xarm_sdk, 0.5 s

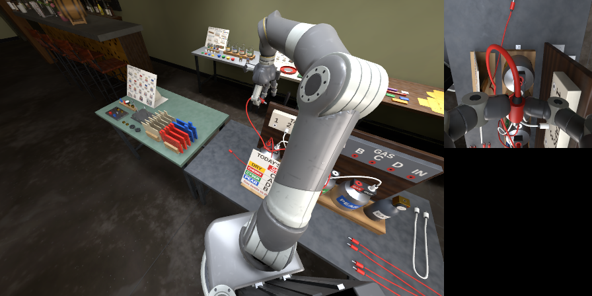R 608 -167 1254, -1 -6 -100, 69 -72 3, 11, tips 0 -19 157, 30 108 170, 0 15 159, -30 100 174. Base. Camera 15 142 1668, 62 -12 -77, -19 -98 0
arm.set_servo_cartesian([608.1, -166.8, 1254.1, 178.1, 2.6, 43.7])
arm.set_gripper_position(60)
arm.move_thumb(0.0, -19.3, 157.1)
arm.move_index(30.3, 108.3, 170.2)
arm.move_middle(0.0, 14.8, 159.4)
arm.move_ring(-30.3, 100.3, 174.4)
base.move(0.0, 0.0, 0.0)

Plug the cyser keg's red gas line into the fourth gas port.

arm.set_servo_cartesian([600.1, -175.6, 1259.3, 176.1, 2.0, 12.8])
arm.set_gripper_position(0)
arm.move_thumb(0.0, -6.1, 150.5)
arm.move_index(30.3, 108.4, 169.5)
arm.move_middle(0.0, -6.3, 146.2)
arm.move_ring(-30.3, 99.9, 174.6)
